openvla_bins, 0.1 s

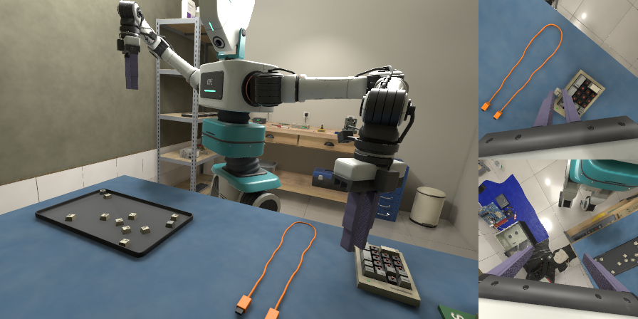R -414 -283 946, -7 97 25, 51 25 -83, 128. L 224 162 481, -8 96 25, 92 -2 39, 21. Camera 316, 8 -97 -25

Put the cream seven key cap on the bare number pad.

128 128 128 128 128 128 255 143 132 124 128 128 128 0
